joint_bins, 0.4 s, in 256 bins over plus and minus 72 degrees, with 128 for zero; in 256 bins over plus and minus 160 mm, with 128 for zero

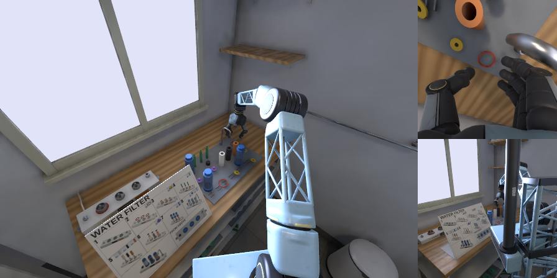R joints 15 54 17 65 -15 63 -61, 906 -89 924, 0 2 -100, 46 89 1, 53, tips 0 -39 176, 30 37 178, 0 37 178, -30 37 178. Torso joints 475. Base. Camera 25 195 1636, 76 -8 -64, -10 -99 0

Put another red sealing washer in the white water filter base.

128 130 127 130 128 124 128 89 128 128 128 128 128 128 128 128 128 128 128 128 128 128 128 128
